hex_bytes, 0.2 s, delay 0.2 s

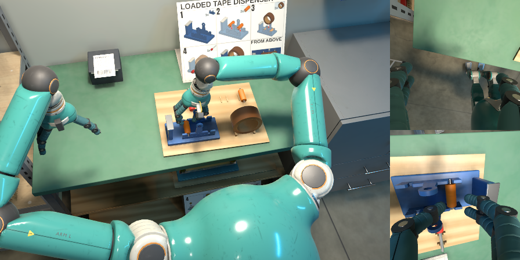R 19 941 656, -20 98 -3, -96 -21 -18, 29, tips 0 -23 146, 12 22 147, -12 23 147. L -307 809 488, 0 100 0, 92 0 38, 126, tips 0 75 145, 12 -74 147, -12 -74 147. Base. Camera 1038, 4 84 54, 100 -4 0

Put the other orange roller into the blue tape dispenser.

71D68273885E80B801C0A800800800800800800800800800800800800800800800000800800800800800800800800800800800800
